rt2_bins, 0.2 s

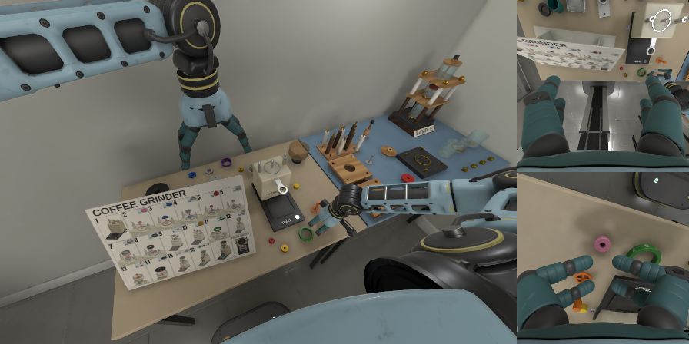R 331 -368 771, 17 5 -98, -26 96 1, 21, tips 19 -19 109, 19 18 109, -19 18 109, -19 -18 109. L 435 -55 1171, 0 0 -100, 0 -100 0, 112, tips 19 66 131, 19 -66 131, -19 -66 131, -19 66 131. Base. Head -22 50. Camera 125 -31 1454, 60 -24 -77, -37 -93 0

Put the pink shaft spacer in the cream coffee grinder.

0 128 127 117 126 127 128 208 128 128 128 128 128 128 128 128 128 128 128 128 128 128 128 128 128 128 0 128 128 128 128 128 128 128 128 128 128 128 128 128 128 128 128 128
